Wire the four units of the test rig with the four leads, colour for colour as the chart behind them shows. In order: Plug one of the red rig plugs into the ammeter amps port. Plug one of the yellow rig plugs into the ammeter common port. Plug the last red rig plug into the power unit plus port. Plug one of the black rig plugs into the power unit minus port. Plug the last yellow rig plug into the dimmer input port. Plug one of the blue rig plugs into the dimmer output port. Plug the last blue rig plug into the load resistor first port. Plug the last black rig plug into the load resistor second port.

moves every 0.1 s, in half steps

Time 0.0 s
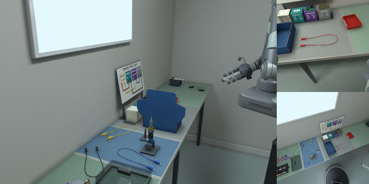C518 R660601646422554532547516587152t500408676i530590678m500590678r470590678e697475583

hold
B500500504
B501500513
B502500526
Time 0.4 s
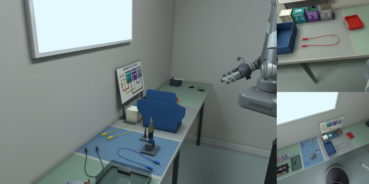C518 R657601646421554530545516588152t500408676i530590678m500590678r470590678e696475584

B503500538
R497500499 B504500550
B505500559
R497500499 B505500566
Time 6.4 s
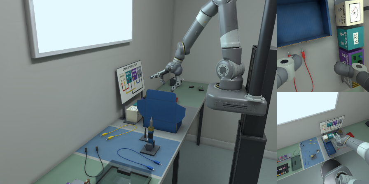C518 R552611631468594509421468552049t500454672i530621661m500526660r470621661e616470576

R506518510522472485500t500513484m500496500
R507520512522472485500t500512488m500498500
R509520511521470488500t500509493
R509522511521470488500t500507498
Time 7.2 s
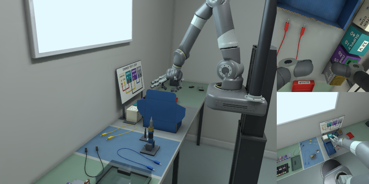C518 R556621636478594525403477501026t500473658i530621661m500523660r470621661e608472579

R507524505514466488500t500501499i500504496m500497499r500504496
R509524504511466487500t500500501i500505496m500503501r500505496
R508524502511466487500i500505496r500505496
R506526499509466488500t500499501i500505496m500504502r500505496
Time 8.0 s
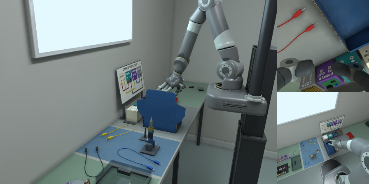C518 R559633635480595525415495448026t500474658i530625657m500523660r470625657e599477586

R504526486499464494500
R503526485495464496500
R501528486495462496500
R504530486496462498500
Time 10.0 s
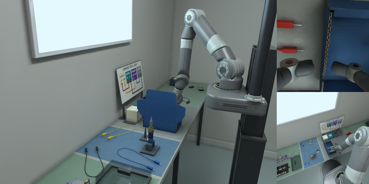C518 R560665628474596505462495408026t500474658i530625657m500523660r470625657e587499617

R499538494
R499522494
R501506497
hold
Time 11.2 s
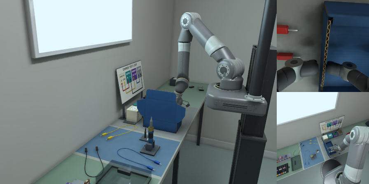C518 R560669627474596505462495408009t500481658i530625657m500513660r470625657e582504618

Rt500504500m500495500
Rt500504500m500495500
Rt500505500m500495500
Rt500505500
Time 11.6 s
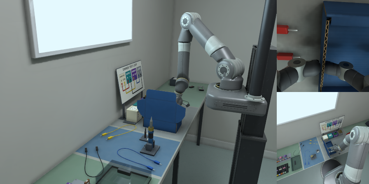C518 R560669627474596505462495408000t500485659i530625657m500509661r470625657e582504618

Rt500500499m500498499
Rt500508494i500497502m500486490r500497502
Rt500516488i500494505m500473479r500494505
Rt500522484i500493506m500467471r500493506
Ri500492506m500468473r500492506
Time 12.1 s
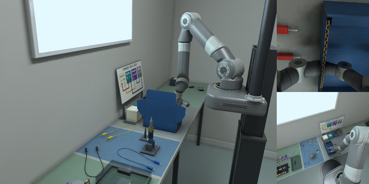C518 R560669627474596505462495408000t500487657i530620661m500507659r470620661e581504618

Ri500492506m500467473r500492506
R501500497500490500500t500521485i500492506r500492506
R500500493500478500500i500492505r500492505
R501500490500470500500i500492505r500492505
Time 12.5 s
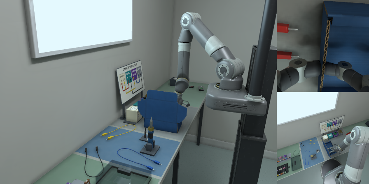C518 R560669627474596503469495405000t500487657i530611668m500507659r470611668e582504619

R500500488500466500500i500492505r500492505
R499500489500464500500i500492505r500492505
R497500490500464500500i500492505r500492505
R495498487500464500500
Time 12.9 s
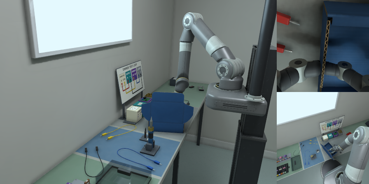C518 R559669624474596496496495400000t500487657i530601674m500507659r470601674e586504622

R495498487500462500500
R494500485500462500500e548508535
R493502483497464499500e561516546
R493502483497468499500e576524553
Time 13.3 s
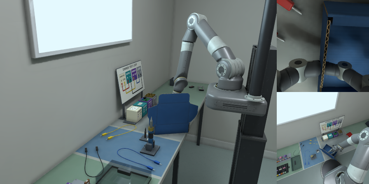C518 R558669621476597489523494403000t500487657i530598676m500507659r470598676e595505628

R491500484500466500500e595536565
R490498487501468502500e588540558
R488498484498466501500e567542545
R486500480500464500500e544538532
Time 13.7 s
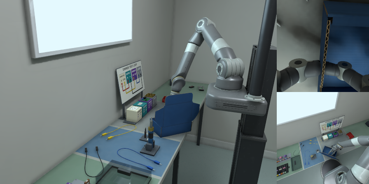C518 R556669617480597484547495412000t500487657i530598676m500507659r470598676e612513640

R487500477500464500500e525532523
R488500479498464501500e510528517
R486500480498462501500e502526515
R484500479500462500500e496524514
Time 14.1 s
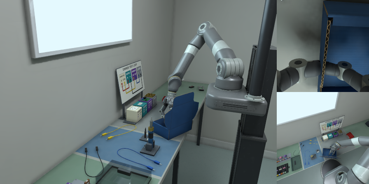C518 R553669613485596478570495428000t500487657i530598676m500507659r470598676e615519644

R484502477500464500500e493524511
R485500478500464500500
R484500479500464500500
R486500483500468500500
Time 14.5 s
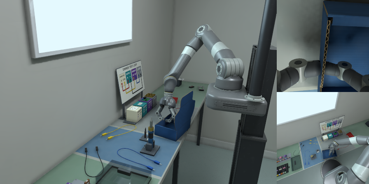C518 R550669608492596475587495450000t500487657i530598676m500507659r470598676e613524646

R489500485500476500500
R493500492500484500500
R498500497
hold
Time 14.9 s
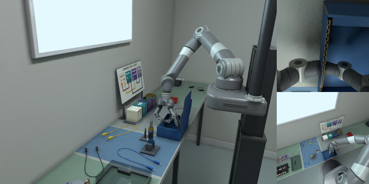C518 R548669606495596474592495462000t500487657i530598676m500507659r470598676e610526646

hold
Rt500517489m500473480
Rt500506497m500490495
Rt500499500m500500501
Rt500498500m500502500
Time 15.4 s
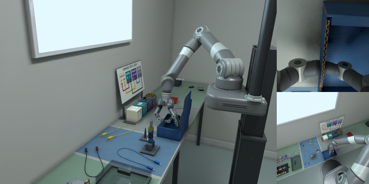C518 R548669606495596474592495462000t500486658i530598676m500508661r470598676e610526646

Rt500497499m500503499
Rt500496499m500504499
Rt500487500i500513492m500515499r500513492
Rt500489500i500515491m500514500r500515491
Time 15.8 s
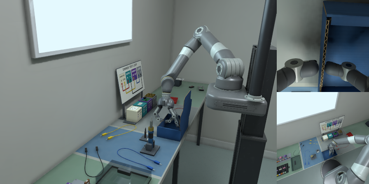C518 R548669606495596474592495462014t500479657i530603673m500516659r470603673e610526646

Rt500494500i500516490m500510500r500516490
Rt500499500i500514490m500504501r500514490
Ri500511491r500511491
Ri500509492r500509492
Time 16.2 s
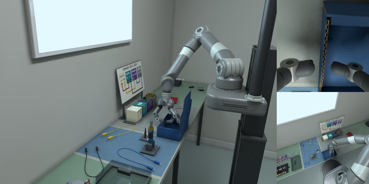C518 R548669606495596474592495462024t500475657i530620661m500523660r470620661e610526646

Ri500506495r500506495
hold
hold
R498478501501500502500t500499500m500501500
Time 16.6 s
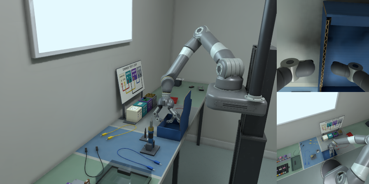C518 R548668606495596474592495462024t500475657i530625657m500523660r470625657e610526646

R498452504504500502500
R497434515512502505500
R493430527522502506500
R489442536530502508500e491414440
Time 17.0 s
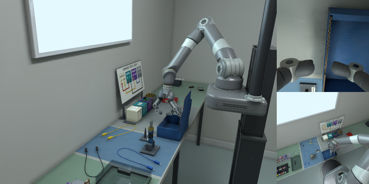C518 R547654611491599486592503461026t500474657i530625657m500524660r470625657e613512639

R484460541534502511500e474422434
R485474543532502512500e464434433
R488480544530502513500
R490482547525502516500e477458451
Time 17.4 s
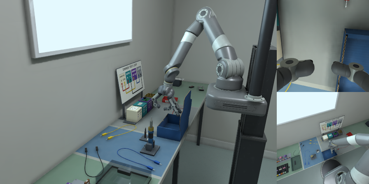C518 R544649621481598510590521462026t500474657i530624657m500524660r470624657e607497625

R493480552518502520500e502472471
R495478556512502521500
R501476562501500525500e566498515
R508476567488498528500
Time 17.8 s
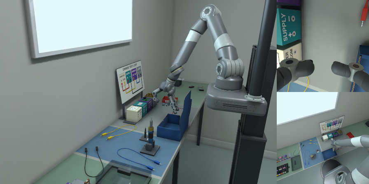C518 R543644634465593514585538463026t500474657i530624657m500524660r470624657e613494623

R518488552482496517500
R522504534481496504500
R514508524483496498500
R514506524485498497500
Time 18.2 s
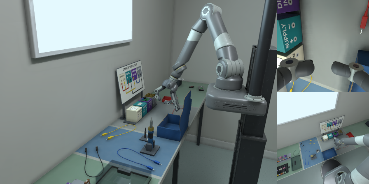C518 R546644641461592500584536460026t500474657i530624657m500524660r470624657e612491621

R524512526484498493500
R531520522481496488500
R530528515480496481500
R536534514477496476500
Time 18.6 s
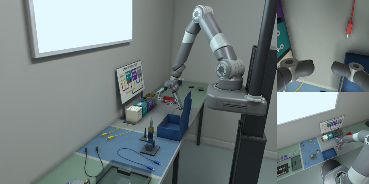C518 R553649645471595486588521458026t500474657i530624657m500524660r470624657e599494618

R541542516475496473500
R541552516475494473500
R537560513478494473500
R528560509484496479500
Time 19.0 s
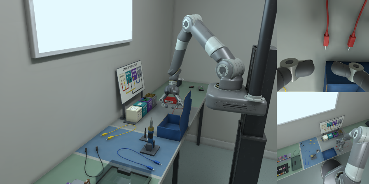C518 R563661648491594468592496460026t500474657i530624657m500524660r470624657e586507624

R516552504490498487500
R507530500
hold
hold
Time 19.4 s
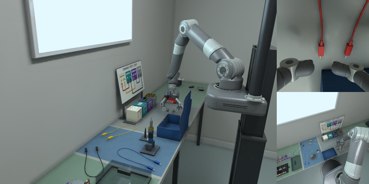C518 R564666648494594465591491461026t500474657i530624657m500524660r470624657e582514628

hold
R500500500
R499510498
R500528496
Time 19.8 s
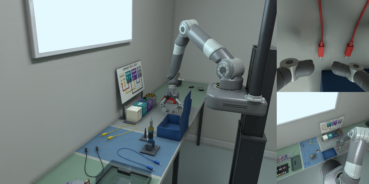C518 R564668647494594465592491461026t500474657i530624657m500524660r470624657e582514628

R499542494
R499544491
R499536494
R501526497
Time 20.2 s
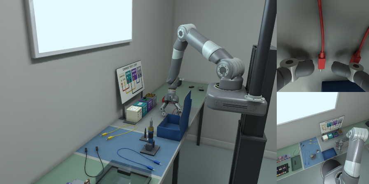C518 R564676646494594465592491461026t500474657i530624657m500524660r470624657e580521631

R500522500
R500518500
R502516499t500499502
Rt500498503
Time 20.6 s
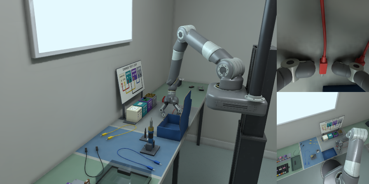C518 R563678646493594466592492461024t500476655i530624657m500524660r470624657e579523632

R504514500t500497504
Rt500496505
hold
Rt500501504m500495501
Rt500502503
Rm500495500
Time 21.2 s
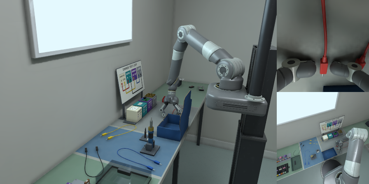C518 R563678646493594466592493461019t500478655i530624657m500521660r470624657e580523632

Rm500495500
Rt500501503m500495501
Rt500496503
Rm500496501
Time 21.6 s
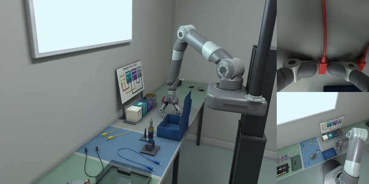C518 R563678646493594466592493461015t500478655i530624657m500516660r470624657e580523632

Rm500495500
hold
Rm500496501
Rm500496501
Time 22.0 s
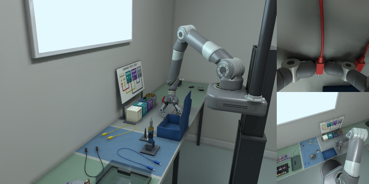C518 R564678646493594466592493461011t500477655i530624657m500512659r470624657e580523632

Rm500496501
Rm500496501
Rt500503501m500495497
Rt500512497i500497503m500482489r500497503
Rt500520491i500493506m500472477r500493506
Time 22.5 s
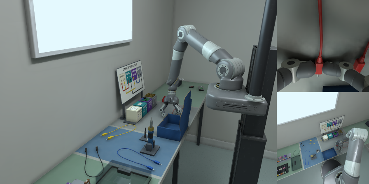C518 R563678646493594466592493461007t500478654i530624658m500508658r470624658e580523632

R506502499t500521490i500491508m500469475r500491508
R508486498t500522490m500468474r500492507
R502472499t500522489i500491507m500467473r500492506
R499464498t500519490i500491507m500469476r500491506
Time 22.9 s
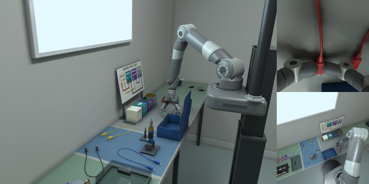C518 R564675646494594466591491461005t500481656i530614666m500509660r470614666e580521631

R500472500t500515492i500491506m500473480r500492505
R500486500t500512494i500492505m500477484r500492505
Rt500509496i500496502m500481488r500492505
Ri500498501r500492504
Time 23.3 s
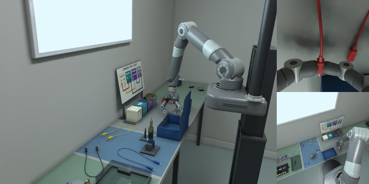C518 R564671646494594466591491460005t500481656i530604673m500509660r470604672e580518629

Ri500498501r500495502
R498490501501502502500
R491470505506506503500i500498501r500497501
R483450507511512507500r500496502
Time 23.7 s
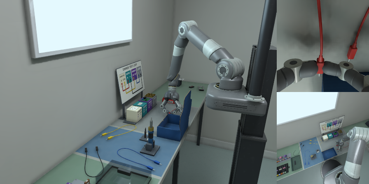C518 R563669647492594467591493459005t500480656i530602673m500509660r470599675e581515627

R473438509516518512500e536434470
R468434512520522514500i500498501m500482488r500497501
R465434515522524518500
R460438511520526519500
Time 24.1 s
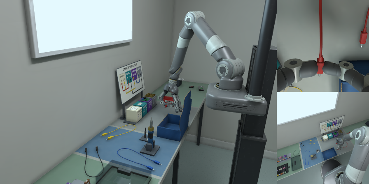C518 R556655649478596483583509445005t500480656i530601674m500509660r470594676e589500620

R460440507519528517500t500511495m500480487
R461446500515530514500t500509496i500499500m500482489
R460454491513532511500
R459464480510534506500t500511495i500499500m500480487
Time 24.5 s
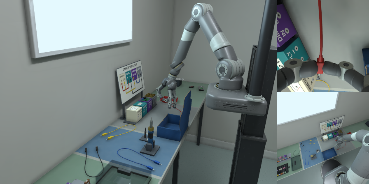C518 R547643650466594502566525430005t500480656i530599675m500509660r470594676e597490612

R461472472505536501500t500513493i500497501m500477484
R461484465502538499500t500515492m500474481
R466496462497538499500t500517490i500496501m500471477
R470506460496536500500t500519488m500468474
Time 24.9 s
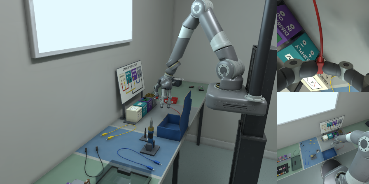C518 R539639643468594513544527414005t500480656i530596676m500509660r470594676e593486602

R474516462492536502500t500521487m500466471
R478524462489534504500
R482526464489530504500
R486526467488528507500
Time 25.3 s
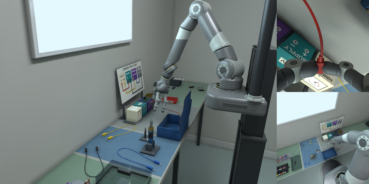C518 R534643635470594514519521404005t500481656i530594676m500509660r470594676e592489607

R485532465486528508500e541542585
R482536464483532510500e531550582
R483542462482532508500e524558578
R484542463479532507500
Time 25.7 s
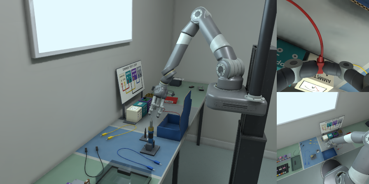C518 R530651626468594510495509401005t500481656i530594676m500509660r470594676e599499624

R483544466479530507500
R478546466481530506500
R469550470481530506500
R462550478481528506500
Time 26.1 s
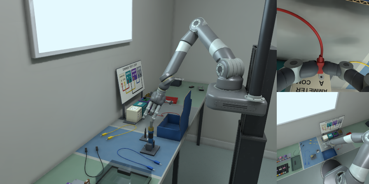C518 R525662619465594504472494404005t500481656i530594676m500509660r470594676e601515638

R457540493486520503500
R459528501492512502500
R475514501
R494504501t500519488i500500501m500468474
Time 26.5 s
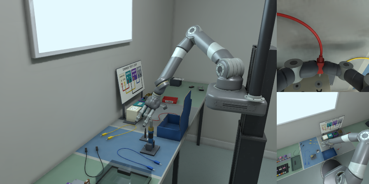C518 R517669618464593501461486409005t500481656i530594676m500509660r470594676e597525642

Rt500516491i500497502m500472479r500497501
Rt500513493i500493503m500476483r500493503
Rt500510495i500494502m500481488r500494502
R497500502t500509495i500499500m500482488r500499501
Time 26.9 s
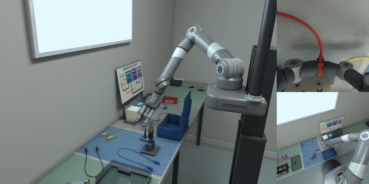C518 R517668618464593501462486409005t500481656i530589678m500509660r470589678e597525642

R482500508499502503500i500503499r500503499
R468500512500504504500
R469500511502504503500i500504499r500503499
R477500508
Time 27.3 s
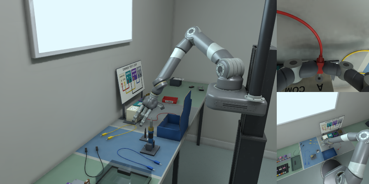C518 R512668620462592502460486409005t500480656i530592677m500509660r470592677e595527642

R482498508
R486498508
R487500505
R487500505t500512494i500500499m500479486r500501499
